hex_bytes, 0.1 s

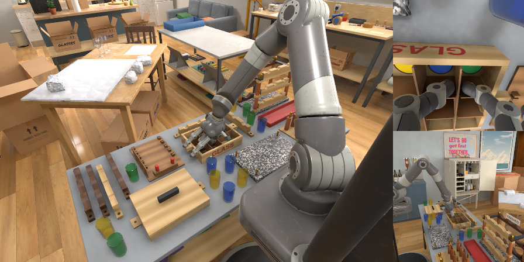R 34 719 817, -24 96 15, -82 -11 -57, 11, tips 0 -19 175, 30 111 167, 0 16 178, -30 115 164. Base. Camera 784, -2 62 79, 100 3 0

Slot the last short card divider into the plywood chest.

7D881A76D8047FF80DEC08008008008008187EF80080080080080F7F5800800800
